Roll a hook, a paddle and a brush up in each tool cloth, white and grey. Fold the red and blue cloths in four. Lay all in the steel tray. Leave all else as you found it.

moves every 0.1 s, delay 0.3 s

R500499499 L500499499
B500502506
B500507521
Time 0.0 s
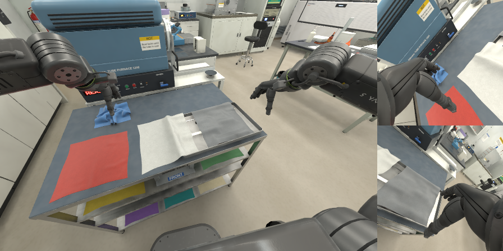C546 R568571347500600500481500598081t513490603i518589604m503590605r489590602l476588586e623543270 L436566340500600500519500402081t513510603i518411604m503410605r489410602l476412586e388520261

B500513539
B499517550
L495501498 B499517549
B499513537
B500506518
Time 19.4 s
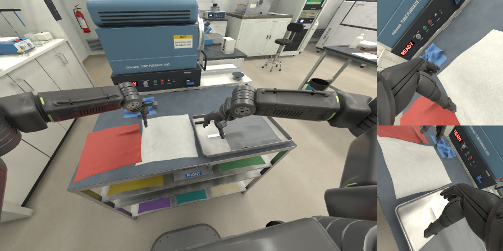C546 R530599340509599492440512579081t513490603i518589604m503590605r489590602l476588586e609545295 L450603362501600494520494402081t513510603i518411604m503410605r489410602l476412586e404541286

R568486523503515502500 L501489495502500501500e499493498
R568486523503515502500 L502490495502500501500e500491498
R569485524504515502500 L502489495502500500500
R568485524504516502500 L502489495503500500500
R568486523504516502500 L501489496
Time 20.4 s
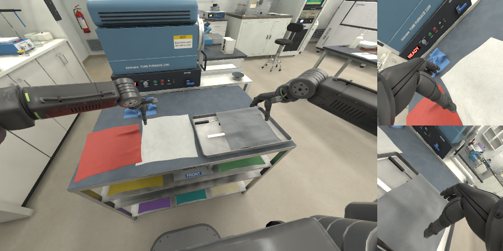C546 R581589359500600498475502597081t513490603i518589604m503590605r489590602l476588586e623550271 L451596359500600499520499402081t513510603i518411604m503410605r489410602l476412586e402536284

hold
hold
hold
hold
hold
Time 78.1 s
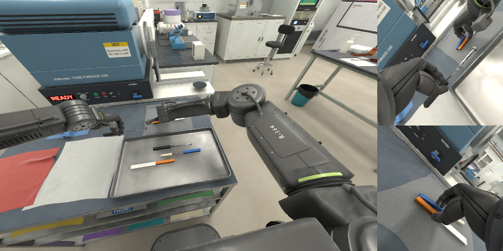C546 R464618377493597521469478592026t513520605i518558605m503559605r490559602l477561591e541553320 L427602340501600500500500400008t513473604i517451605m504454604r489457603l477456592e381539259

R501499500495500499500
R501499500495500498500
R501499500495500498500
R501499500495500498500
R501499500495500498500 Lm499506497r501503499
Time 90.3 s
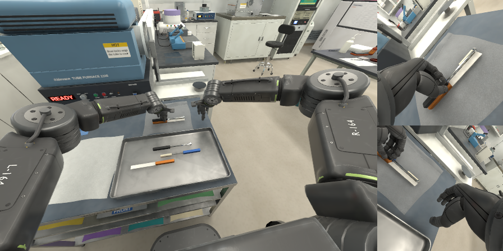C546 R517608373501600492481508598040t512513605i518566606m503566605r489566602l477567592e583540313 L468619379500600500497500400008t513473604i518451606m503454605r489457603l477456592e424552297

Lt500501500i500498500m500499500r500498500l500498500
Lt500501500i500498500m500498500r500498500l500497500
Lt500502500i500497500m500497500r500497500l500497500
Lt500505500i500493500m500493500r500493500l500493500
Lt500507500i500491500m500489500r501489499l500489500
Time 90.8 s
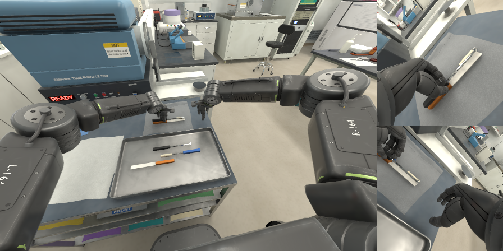C546 R517608373501600492481508598040t512513605i518566606m503566605r489566602l477567592e583540313 L468619379500600500497500400011t513475605i518450606m503453605r489456603l477456592e424552297

Lt500504500l500488500
Li500497500r500492500l500491500
hold
hold
Lr500499500
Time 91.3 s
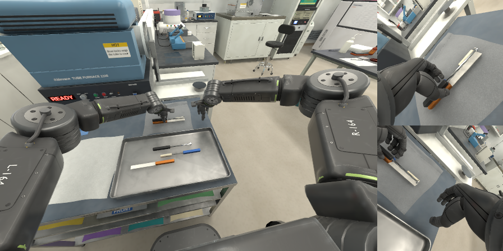C546 R517608373501600492481508598040t512513605i518566606m503566605r489566602l477567592e583540313 L468619379500600500497500400027t513481605i518441605m503442605r490445602l477443592e424552297

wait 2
L500493498
L500486498
L500480499
L499478499e500489500
L499483499e501490500
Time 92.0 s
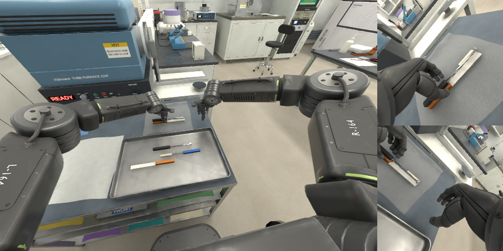C546 R517608373501600492481508598040t512513605i518566606m503566605r489566602l477567592e583540313 L468618379500600500497500400029t513482605i518440606m503440605r490440602l477439592e424552297

hold
hold
hold
hold
R490501494t500501500i500499500r500499500l500499500 L492499488499497500500
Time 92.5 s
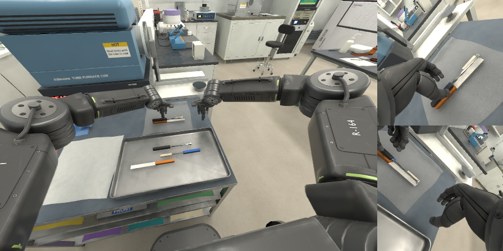C546 R517608373501600492481508598040t512513605i518566606m503566605r489566602l477567592e583540313 L468612379500600500497500400029t513482605i518440606m503440605r490440602l477439592e423548297

R481504490499500499500t500506500i500497500m500499500r500497500l500497500 L485499477497494500500
R472506485t500503500m500498500r500498500 L478500467496491500500
R468507484t500503500r500497500l500497500 L475500463495490500500
R467507483t500506499i500496500m500497500 L474500462495490500500
R467508483t500502500m500495500r500497500l500498500e474502509 L474500462495490499500
R467508483499500500500t500503500m500499500 L474500462495490499500
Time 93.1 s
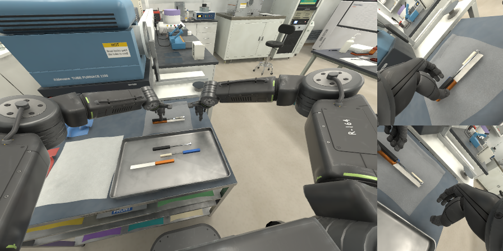C546 R513609371502600491481509598035t513517605i518563606m503565605r489564602l477565592e580540314 L465612374500600498502498400029t513482605i518440606m503440605r490440602l477439592e418546295

R469507484t500499500m500498500 L476500463494490500500e476492484
R477505488 L482500472e483494488
L489500483497495500500e492495494
hold
hold
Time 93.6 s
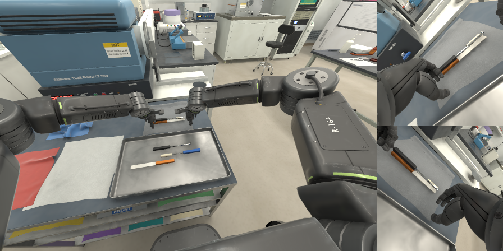C546 R501612365502599490481510598028t513520604i518559606m503561605r489560602l477562592e571541318 L455612360502600492515492401029t513482605i518440606m503440605r490440602l477439592e407543288

hold
hold
R500504500502500500500 L499503500502500500500
R501508502504500501500 L498508502504501501500
R501512504505500501500 L496512503505501501500
R502514505506500502500 L495514504506500502500
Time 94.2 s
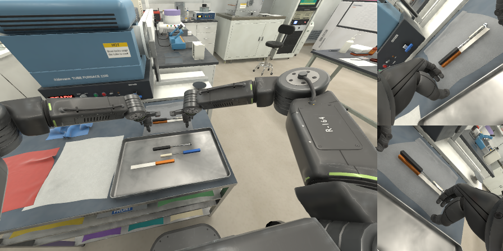C546 R498613363502599490481510598028t512519604i518559606m503560605r489560602l477562592e569542318 L452613356502599490519489402029t513482605i518440606m503440605r490440602l477439592e405541287

R502514505507500502500 L494514504507500501500
R502514505507500501500 L495514504507500501500
R501512503 L496512503
R501510502 L498510501
R500508500 L499508500
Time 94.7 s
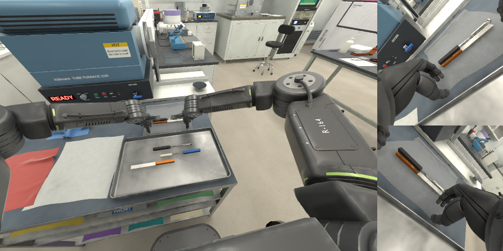C546 R498617365501600496481504598028t512519604i518559606m503560605r489560602l477562592e569545319 L451617358501600496519495402029t513482605i518440606m503440605r490440602l477439592e404544287

R500508499 L500507499
R500507499 L500507499
R500507499 L500507499
L500505499
hold
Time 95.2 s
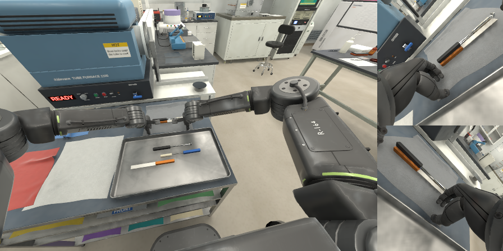C546 R498621366500600500481500598028t512519604i518559606m503560605r489560602l477562592e569548319 L450621359500600500518500402029t513482605i518440606m503440605r490440602l477439592e404547287

Ri500501500
hold
Rm501500500
hold
Rt500502500i500498500m500497500r500497500l500497500 Lt500496500i500503500m500502500r500504500l500502500
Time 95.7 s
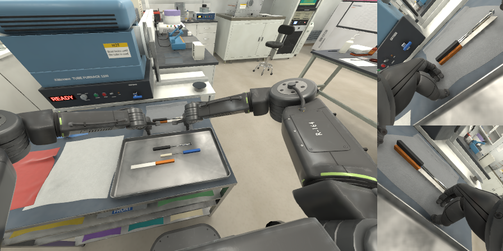C546 R498623367500600501481499598028t512519604i518559605m503560605r489560602l477562592e568549319 L450623359500600500518500402029t513482605i518440605m503440605r490440602l477439592e404548287

Rt500504500i500496500m500495500r500495500l500495500 Lt500494500i500505500m500504500r500506500l500504500
Rl500495500 Lt500494500r500506500l500505500
Rt500504500i500495500m500495500r500495500l500495500 Lt500495500i500506500m500504501r500506500l500505500
Rt500504500i500495500m500499500r500495500l500495500 Lt500495500i500507500m500504501r500506500l500506500
Ri500494500r500495500l501495500 Lt500495500i500502499m500505500r500506500l500506500
Rt500504500i500498499r500495500l501495500 Lt500495500m500506500r500506500l500506500
R501503498499500500500t500504500i500498499m500501500r500495500l500495500 Lt500495500m500506500r500506499l500506500
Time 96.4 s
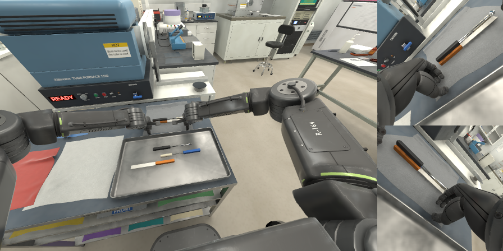C546 R498623367500600501481499598022t513523604i518557606m503557606r489554602l476556592e568549319 L450622359500600501518500402019t513475605i518442606m503445606r490448603l477444592e404548287

Rt500504500r500495500l500495500 Lt500494500m500506500r500506499l500506500
Rt500504500i500498500r500495500l500495500 Lt500494499i500499500m501501499r500506500l500506500
Rt500505500r500495500l500495500 Lt500494500r500505500l500506500
Rt500505500r500495500l500495500 Lt500495500l500505499
Rt500506500r500495500l500495500 Lt500495500
